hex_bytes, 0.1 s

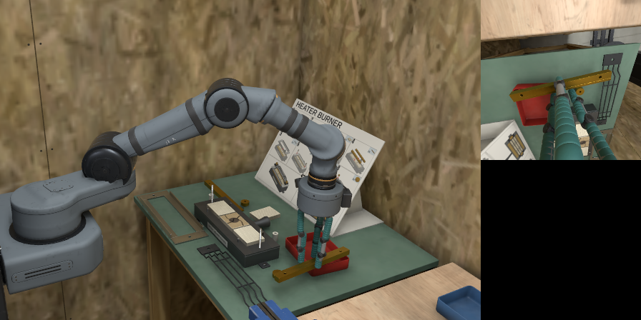R 195 755 1151, -3 100 1, -41 0 -91, 33. Base. Camera 826, 1 40 92, 100 -3 0

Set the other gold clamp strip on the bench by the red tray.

8598258B27F9803874FFF800800800
